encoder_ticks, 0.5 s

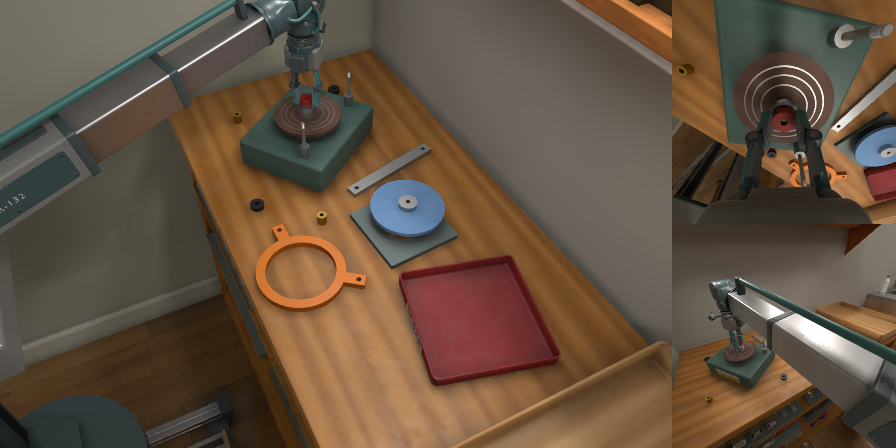R joints -15 99 172 172 0 -99 -33, 816 207 145, 0 0 -100, 75 -67 0, 29. Torso joints 614. Base. Camera 419 -774 916, 28 60 -75, 90 -44 -1
1876,3177,172,172,2048,919,1670,29,614,0,0,2048

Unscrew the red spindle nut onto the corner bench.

1876,3177,172,172,2049,918,814,0,614,0,0,2048
